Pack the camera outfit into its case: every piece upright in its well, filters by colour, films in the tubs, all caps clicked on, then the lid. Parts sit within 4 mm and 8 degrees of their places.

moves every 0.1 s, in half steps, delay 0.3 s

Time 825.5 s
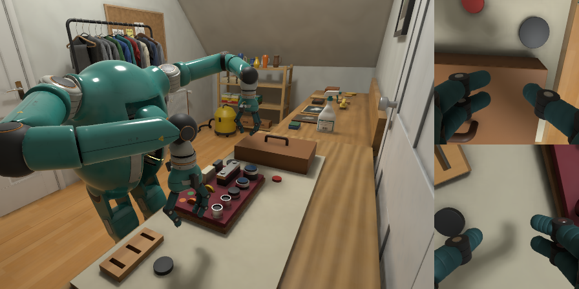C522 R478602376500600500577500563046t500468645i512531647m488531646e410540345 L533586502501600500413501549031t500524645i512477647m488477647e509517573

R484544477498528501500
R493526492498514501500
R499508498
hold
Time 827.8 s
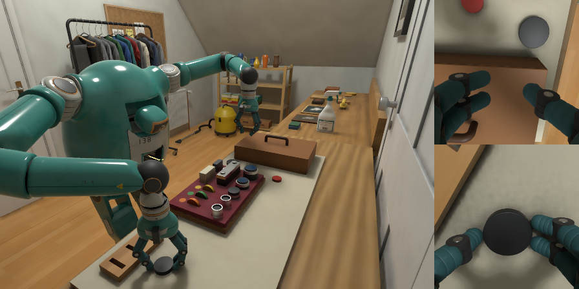C522 R467621360500600500599500517044t500469646i512530646m488530646e395546343 L533586502501600500413501549031t500524645i512477647m488477647e510517573

R525426536t500509498i500494499m500494499e528468500
R542434559500500500500t500512497i500492498m500491498
R556450579i500492498
R563470591t500511497i500491498m500491498
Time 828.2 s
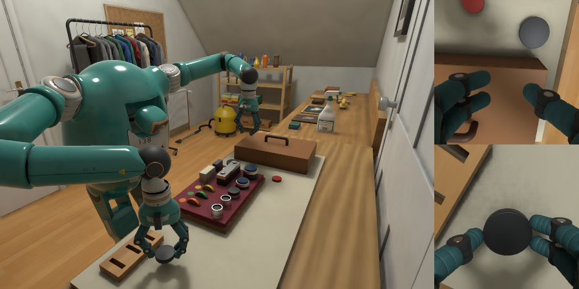C522 R468611362500600500599500517042t500470645i512529647m488530647e396542342 L533586502501600500413501549031t500524645i512477647m488477647e510517573

R567484593
R568494595
R565498594
R566500596
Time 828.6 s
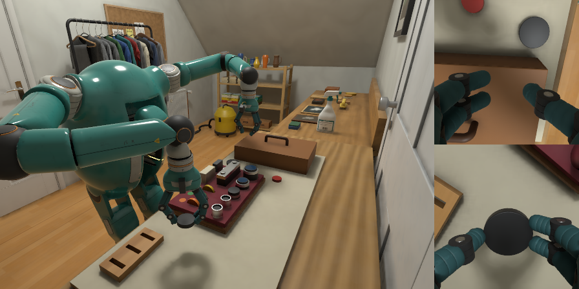C522 R481602380500600500599500517040t500471645i512529646m488529646e411541346 L533586502501600500413501549031t500524645i512477647m488477647e510517573

R567500593e587502561
R568500595
R568498595
R566500596499500498500
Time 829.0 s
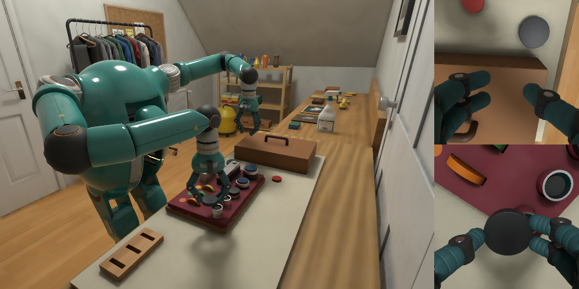C522 R495601401500600500599501517040t500471645i512529646m488529646e431545356 L533586502501600500413501549031t500524645i512477647m488477647e510517573

R567500593
R561502587
R552504576
R538510554
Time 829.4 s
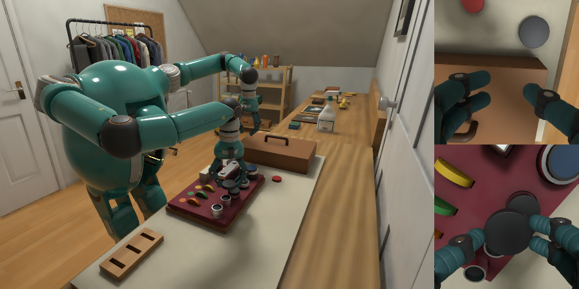C522 R510601422500600499599501517040t500471645i512529646m488529646e449545373 L533586502501600500413501549031t500524645i512477647m488477647e510517573

R524514535
R511512515
hold
hold
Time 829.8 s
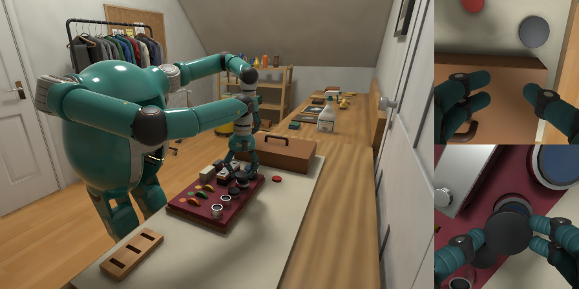C522 R520603437500600499599500517040t500471645i512529646m488529646e460545390 L533586502501600500413501549031t500524645i512477647m488477647e510517573

hold
R500508500501500497500t500509498i500492498m500492498
R499518498t500508499i500493499m500493499
R499522498t500507499
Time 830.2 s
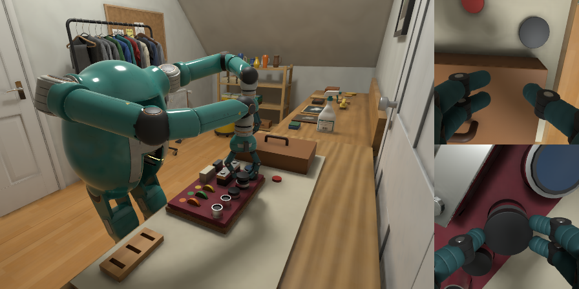C522 R521604438500600499599500517040t500471645i512529646m488529646e461545393 L533586502501600500413501549031t500524645i512477647m488477647e509517573

R500520500i500494499m500494499
R500514500t500507498i500495499m500495499
hold
hold
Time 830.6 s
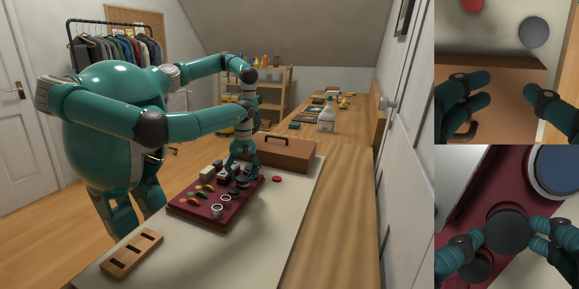C522 R521607438502600499599499517041t500470646i512529646m488528646e460547392 L533586502501600500413501549031t500524645i512477647m488477647e509517573

Rt500506499
Rt500509499i500493499m500493499
Rt500519494i500485496m500485496
Rt500530488i500477493m500477493
R500510500t500533486i500474492m500475492
R500516500i500474491
R500518500m500475492
R500520500
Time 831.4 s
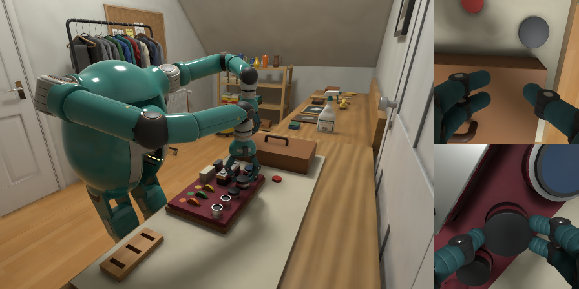C522 R521608438502600499599498517039t500472645i512528646m488528646e460548392 L533586502501600500413501549031t500524645i512477647m488477647e510517573

hold
hold
R498500501i500475492
R498486501e502486496
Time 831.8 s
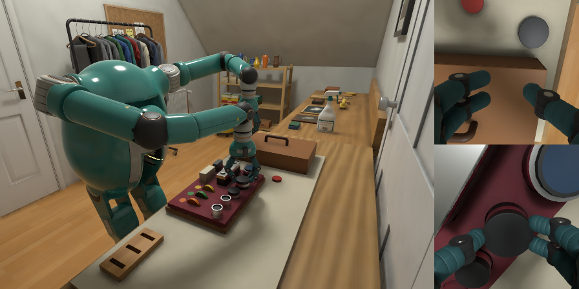C522 R521608437502600499599498517038t500472645i512528646m488527646e460548392 L533586502501600500413501549031t500524645i512477647m488477647e509517573

R501486502
hold
hold
hold
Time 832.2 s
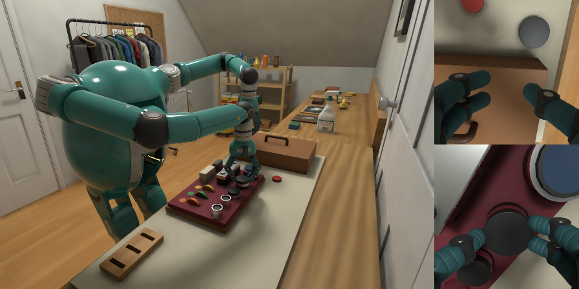C522 R521607438501600499599499517038t500472645i512528646m488528646e460547392 L533586502501600500413501549031t500524645i512477647m488477647e510517573

hold
R500506500
R498510501
R498508501
R500504500
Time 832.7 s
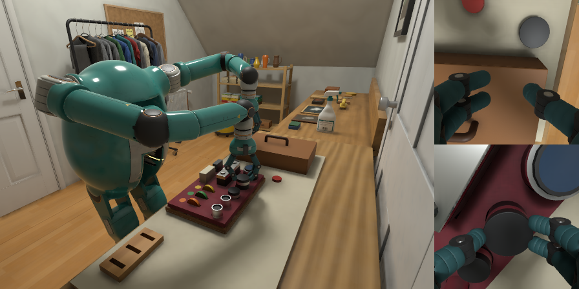C522 R521606438502600499599499517038t500472645i512528646m488528646e460546392 L533586502501600500413501549031t500524645i512477647m488477647e509517573

hold
R500500500
Rt500525491i500480495m500481495 Lt500504500i500496500m500496500
R500502500t500509498i500493499m500493499 Lt500513500i500487500m500487500
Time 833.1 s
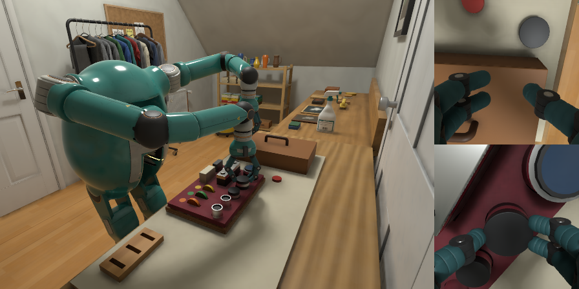C522 R521608438502600499599499517038t500472645i512528646m488528646e460547392 L533586502501600500413501549031t500524645i512477647m488477647e509517573

Rt500499500i500501500m500501500 Lt500517500i500483500m500483500
Rt500498500i500502500m500502500 Lt500513500
Rt500497500i500503500m500503500 L497502499
Rt500497500i500504500m500504500 L478504494500496500500i500497500
R499498498t500495500i500505500m500505500 L456512488500490500500
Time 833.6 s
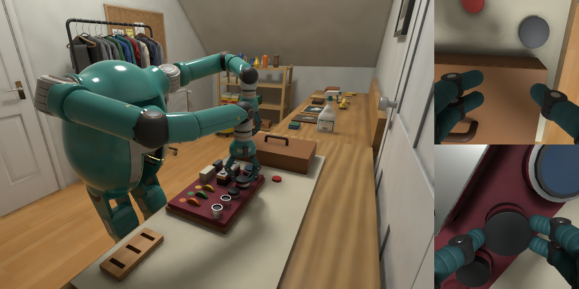C522 R521608438502600499599498517041t500471645i512529646m488529646e460547392 L533586502501600500413501549051t500535646i512467647m488467647e509517573

R499478498 L442538482500484500500
R495454496 L436566481500478500500
R483432482 L450588485500476500500
R467422461 L467596491500476500500e518540483
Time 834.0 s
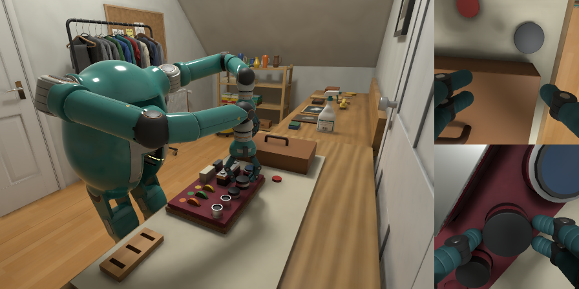C522 R521608438501600499599499517049t500467645i512533646m488533646e460547392 L528587501501600500411501546064t500541646i512460647m488460647e510517573

R447434438 L484580495498482501500
R428452421 L495556498498488501500
R418474413e431490403 L497532499
R416488409e423494408
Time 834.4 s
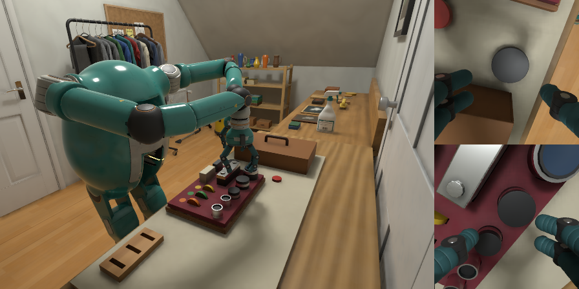C522 R517594433502600499599498517053t500464645i512535646m488535646e458541385 L518605498501600500405501530065t500541646i512460647m488460647e513525569

R415496408e413498416
R415500408
R415502410
R416502409500500504500
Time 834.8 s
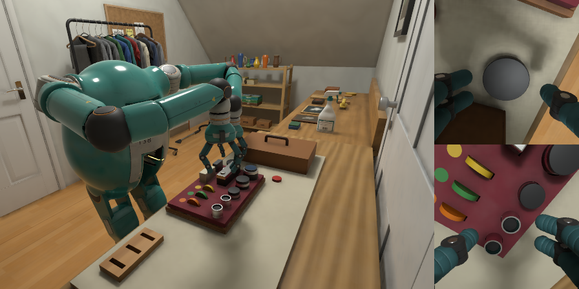C522 R500587415502600499599498517054t500464645i512535646m488535646e444539365 L517613497500600500403500525065t500541646i512460647m488460647e514529568

R416500409
R415502408
R415502408
R417500411
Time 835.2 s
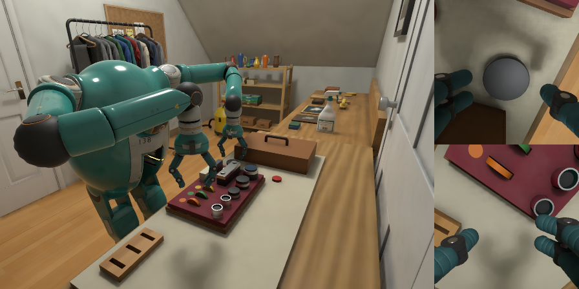C522 R482587394501600500599499517054t500464645i512535646m488535646e421538349 L517613497500600499403501525065t500541646i512460647m488460647e514529568

R422500415
R432500424
R445500439
R462500457
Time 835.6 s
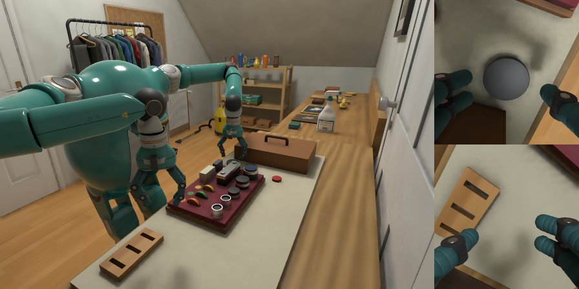C522 R463587374501600500599499517054t500464645i512535646m488535646e395533342 L517613497500600499403501525065t500541646i512460647m488460647e514529568

R481500479
R494500494
hold
hold
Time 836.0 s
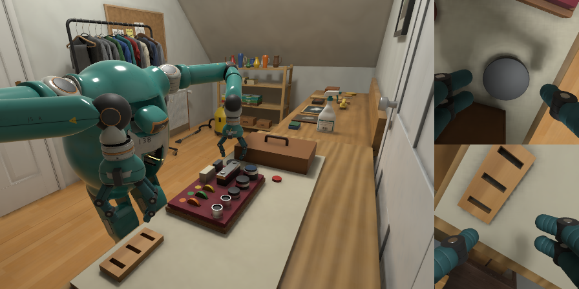C522 R451587361501600500599499517054t500464645i512535646m488535646e378527342 L517613497500600499403501525065t500541646i512460647m488460647e514529568

L502518503
L501536506
L500538504
L501528502501500497500
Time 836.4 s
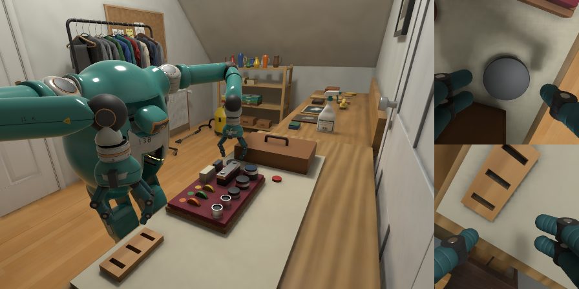C522 R450587360500600500599500517054t500464645i512535646m488535646e377526342 L517613497501600499403501525065t500541646i512460647m488460647e514529568

L500514500
L498504501500500500500
hold
hold
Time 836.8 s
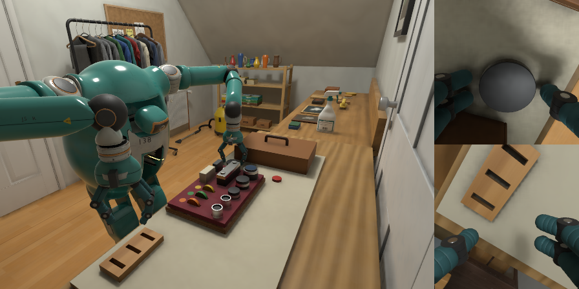C522 R450587360500600500599500517054t500464645i512535646m488535646e377526342 L517620498501600500403501525065t500541646i512460647m488460647e515533567

L500502500t500496500i500504500m500504500
L500504500t500495500i500505500m500505500
Lt500495500m500505500
Lt500495500i500505500m500505500
Lt500495500i500505500m500505500
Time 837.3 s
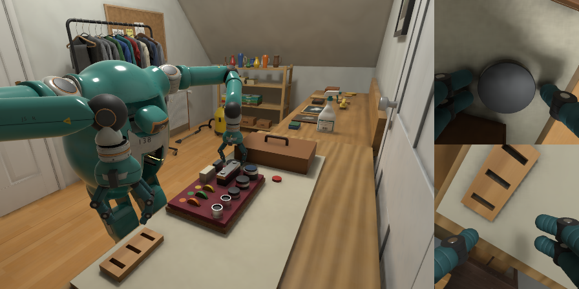C522 R450587360500600500599500517054t500464645i512535646m488535646e377526342 L517620498501600500403501525064t500541646i512460647m488460647e515533567

Lt500495500i500505500m500505500
L500504500t500495500i500505500m500505500
L500500500t500499500i500505500m500501500
L500480500i500505500
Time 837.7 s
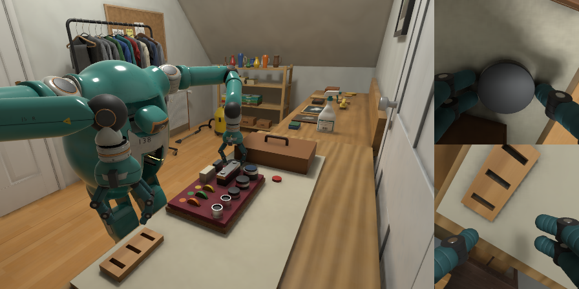C522 R450587360500600500599500517054t500464645i512535646m488535646e377526342 L517620498502600500403502525055t500536646i512463647m488465647e515533567

L501452497500498500500t500497500i500501500m500502500
L504424486500494500500t500492498i500503499m500505499
L510410469500488500500t500487497i500506498m500508498
L522424433500480500500t500487497i500508498m500509498e527478450
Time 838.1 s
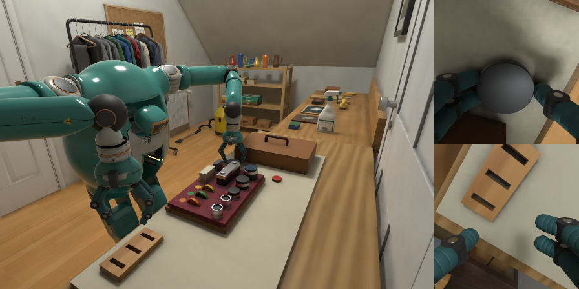C522 R450588360500600500599500517054t500464645i512535646m488535646e377526342 L517619498501600500403501525052t500535646i512466647m488466647e515532567

Re500494500 L532448402501474502500i500509498m500510498
L540468383501470502500i500509499
L539482379500470500500
L536494385499474498500
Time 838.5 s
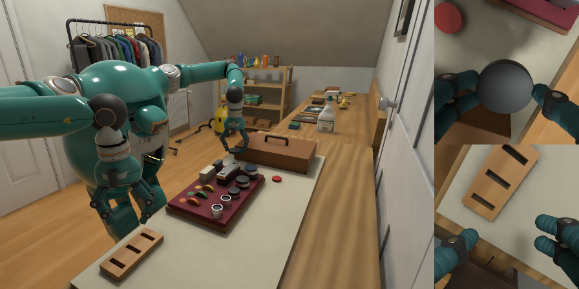C522 R450587360500600500599500517054t500464645i512535646m488535646e377526342 L520602490502600499401502515049t500532645i512466646m488467646e517526563

L531502397499478498500
L525512426500484500500
L517516453499490498500
L509512479499496498500
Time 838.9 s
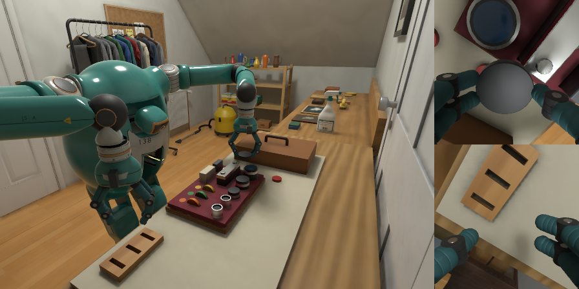C522 R450587360500600500599500517054t500464645i512535646m488535646e377526342 L528597464501600500400501494049t500532645i512467646m488467646e525529539

hold
hold
hold
L497510499497500499500t500490498i500507499m500508499
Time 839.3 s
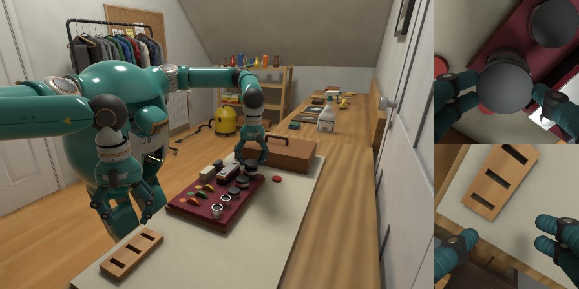C522 R450587360500600500599500517054t500464645i512535646m488535646e377526342 L532599453501600500401501485049t500532645i512467646m488467646e526532527

L496520500495500498500t500492498m500507499
L497524502i500506499
L501520502t500493499m500506499
L500512500i500505499
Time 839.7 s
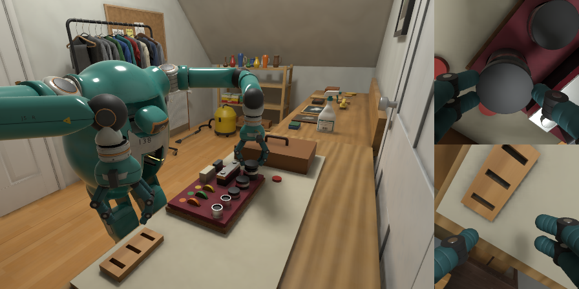C522 R450587360500600500599500517054t500464645i512535646m488535646e377526342 L532600453501600499401501485049t500532645i512467646m488467646e526533528

L500508500t500493499
Lm500505500
Li500504500
Lt500490498i500506499m500507499
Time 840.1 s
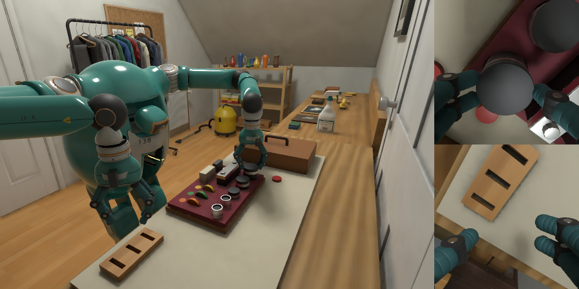C522 R450587360500600500599500517054t500464645i512535646m488535646e377526342 L531603453502600497401501485049t500533645i512467646m488467646e526535529

Lt500480495i500514498m500515497
L500508500t500469489i500524494m500524494
L500512500t500466487i500526493m500527493
L501516502i500526493m500527492
L501520502
L501520502
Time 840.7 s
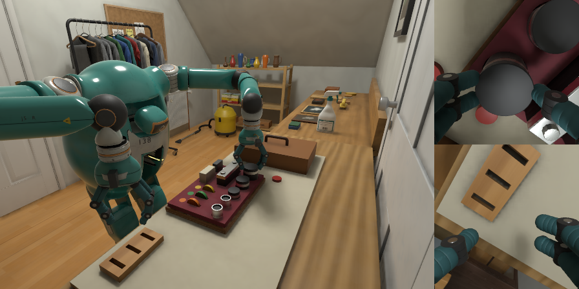C522 R450587360500600500599500517054t500464645i512535646m488535646e377526342 L531604453502600497401501486047t500531645i512467646m488467646e526535528

L501520502
hold
hold
hold
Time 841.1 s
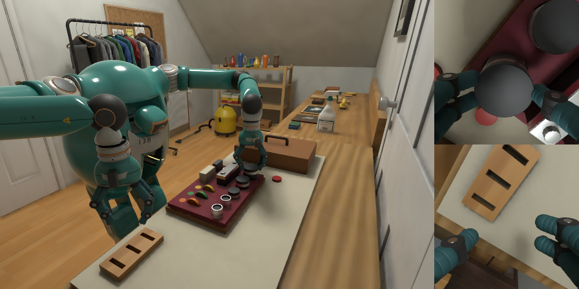C522 R450587360500600500599500517054t500464645i512535646m488535646e377526342 L531604453502600497401501485047t500531645i512467646m488467646e526535528

L500500500
L500488500
L500488500
L500490500
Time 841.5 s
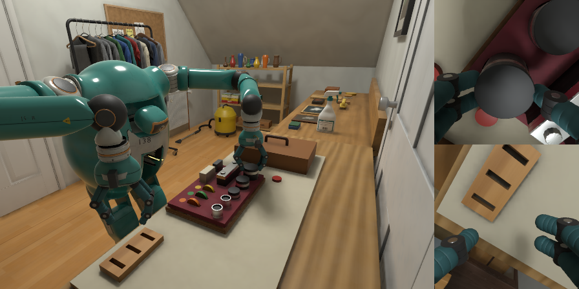C522 R450587360500600500599500517054t500464645i512535646m488535646e377526342 L531605453502600497401502485046t500531645i512468646m488468646e526536528

hold
hold
L500504500
L500508500
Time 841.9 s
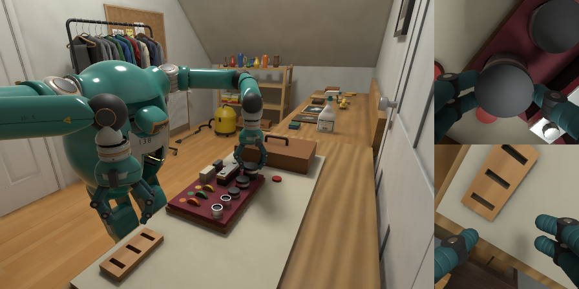C522 R450587360500600500599500517054t500464645i512535646m488535646e377526342 L531603453502600498401501486046t500531645i512467646m488468646e526535528

L500506500
hold
L498500501
hold
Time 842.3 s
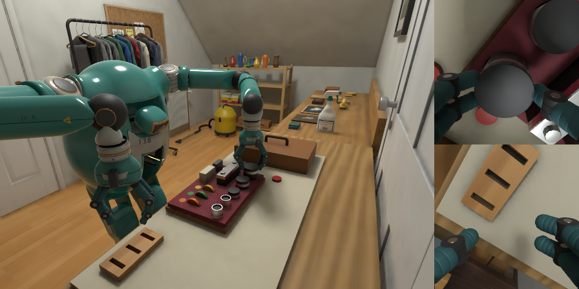C522 R450587360500600500599500517054t500464645i512535646m488535646e377526342 L531604453502600497401501485046t500531645i512467646m488468646e526535528

Lt500475492i500520495m500520495
L500500500t500491498i500507499m500507499
L500502500t500501500i500499500m500499500
Lt500502500i500498500m500498500
Lt500502500i500497500m500497500
Lt500503500i500496500m500496500
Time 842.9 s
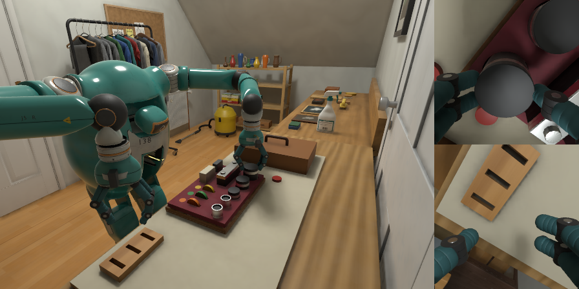C522 R450587360500600500599500517054t500464645i512535646m488535646e377526342 L531604453502600497401501485048t500532645i512467646m488467646e526535528

L500498500t500506500i500494500m500494500
L500484500t500507500i500496500m500496500
L500468504500502500500t500504500
L505466529500508500500
L512474558500514500500m500500501e494472554
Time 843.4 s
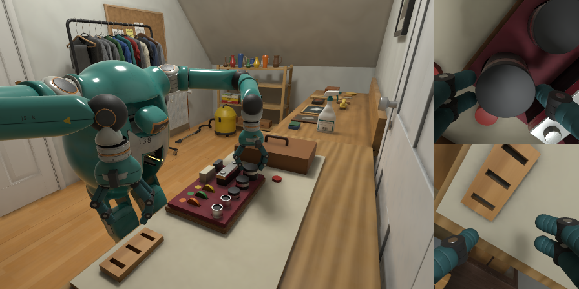C522 R450587360500600500599500517054t500464645i512535646m488535646e377526342 L531604453502600498401501485057t500537645i512463646m488463646e526535528

L515498579503520501500
L515522583503524501500
L511550565503522501500
L506560535501518502500
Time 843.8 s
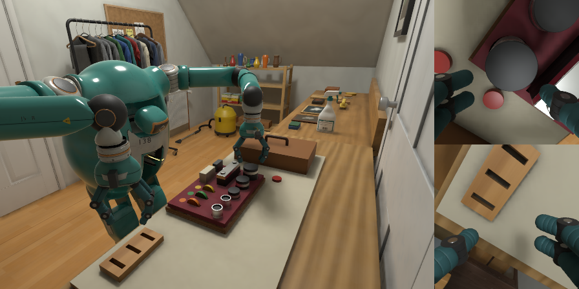C522 R450587360500600500599500517054t500464645i512535646m488535646e377526342 L532598459502600498400502491063t500541645i512461646m488461646e526531535

L503554517501514502500
L501540506502508499500
L500522500502504499500
hold
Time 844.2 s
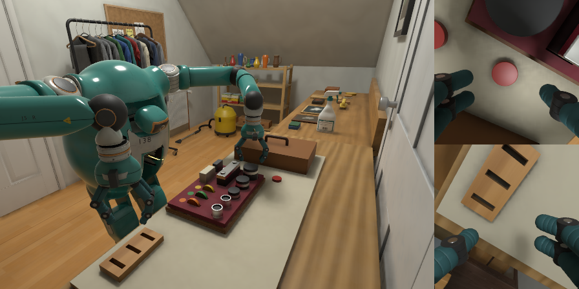C522 R450587360500600500599500517054t500464645i512535646m488535646e377526342 L535607473501600499400501508063t500541645i512461646m488461647e524533546

hold
hold
L502520503t500495501i500505501m500505500
L503536505
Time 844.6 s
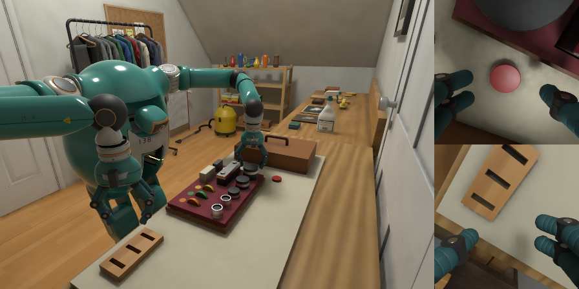C522 R450587360500600500599500517054t500464645i512535646m488535646e377526342 L535612474501600500401501512063t500541645i512461646m488461647e524535546

L502538503t500495500i500505500
L502528499t500495500i500505500m500505500
L499516498t500496499i500503499m500504499
Lt500486497i500510498m500511498
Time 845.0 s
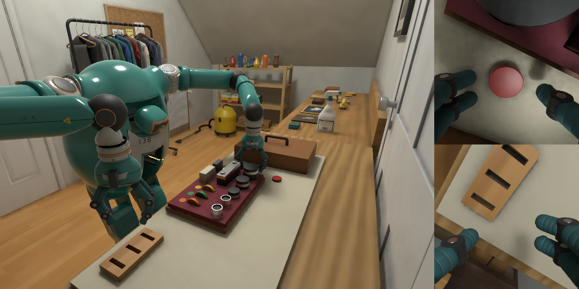C522 R450587360500600500599500517054t500464645i512535646m488535646e377526342 L536617475501600500401501512055t500537646i512464647m488464647e523538546

Lt500496500i500503500m500503500
Lt500490498i500508499m500508499
Lt500500502i500502501m500502501
L501502502t500497501i500504501m500504501
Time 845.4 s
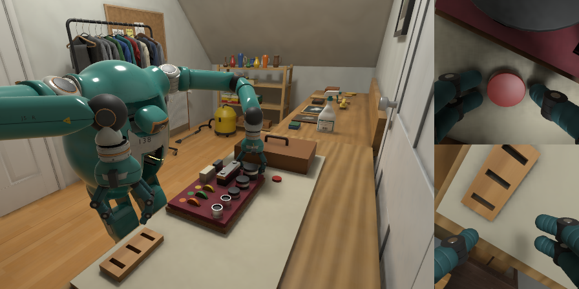C522 R450587360500600500599500517054t500464645i512535646m488535646e377526342 L535620474501600500401501512040t500528644i512471646m488471646e523540545

Lt500503502i500503501m500503501
L500504500t500502500i500504500m500504500
L500504500i500505500m500505500
Li500505500m500505500
L498500501i500505500m500505500
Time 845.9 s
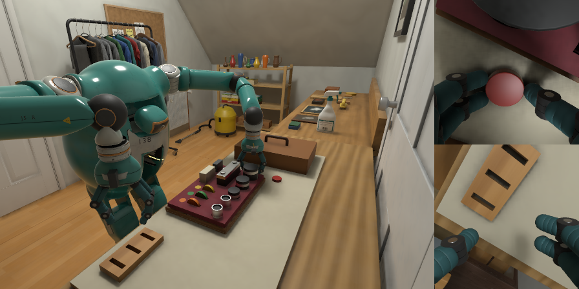C522 R450587360500600500599500517054t500464645i512535646m488535646e377526342 L536620474501600500401501512033t500526646i512476647m488476647e523540545

L498480501i500499500m500505500
L496454498t500496499i500502499m500502499
L495424487t500491498i500505498m500504498
L486410471
L474418441e511464455
